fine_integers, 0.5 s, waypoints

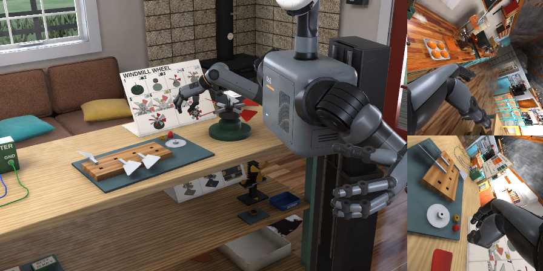R 273 -649 143, 17 -37 -91, 98 0 18, 23, tips 17 27 124, 25 67 125, 6 67 125, -13 40 66. L 235 529 408, 89 -45 -1, -42 -84 34, 96, tips 17 13 122, 29 -106 123, 6 -107 125, -18 -107 121. Base. Camera 623 1163 772, -21 -90 -38, -97 24 -3
27279,-64899,14260,19660,19020,-1938,2306,1701,2734,12370,2533,6705,12497,560,6675,12492,-1312,4035,6649,23529,52943,40827,19008,-1149,17352,9600,1685,1263,12196,2905,-10595,12350,560,-10687,12460,-1799,-10704,12098,0,0,0

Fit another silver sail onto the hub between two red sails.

42118,-53139,10802,17121,22593,-341,2335,1722,2745,12369,2541,6686,12494,560,6682,12489,-1328,4047,6624,23533,52970,40817,19005,-1146,17354,9600,1683,1261,12196,2905,-10594,12350,560,-10686,12460,-1800,-10704,12098,-2,-5,1
